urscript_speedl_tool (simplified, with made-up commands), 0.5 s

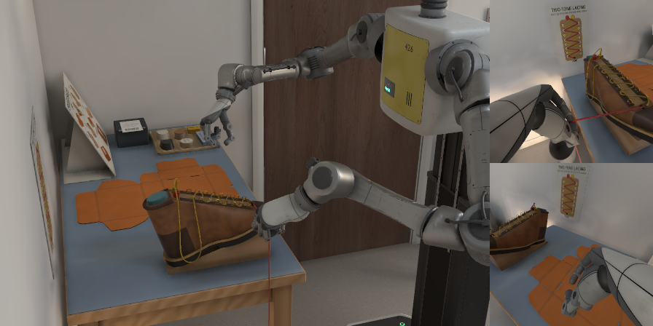R -81 762 1806, 26 90 -33, -86 7 -50, 4, tips 17 36 122, 19 65 124, 7 47 80, -11 44 71. L 45 779 1300, -13 90 42, 96 0 28, 0, tips 19 -45 122, 20 -55 124, 7 -49 68, -11 -46 60. Base. Camera 935, -1 41 91, 100 2 0

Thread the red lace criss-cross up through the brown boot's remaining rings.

right: speedl(in_tool([-0.030, -0.009, -0.009, 0.02, 0.00, -0.02]), a=5)
right: rq_move(246)
right: set_thumb([0.000, 0.000, 0.000])
right: set_index([0.000, 0.000, 0.000])
right: set_middle([0.000, 0.000, 0.000])
right: set_ring([0.000, 0.000, 0.000])
left: speedl(in_tool([-0.040, -0.027, -0.167, 0.00, -0.25, -0.01]), a=5)
left: rq_move(255)
left: set_thumb([0.000, 0.000, 0.000])
left: set_index([0.000, 0.000, 0.000])
left: set_middle([0.000, 0.000, 0.000])
left: set_ring([0.000, 0.000, 0.000])
set_base([0.000, 0.000, 0.000])
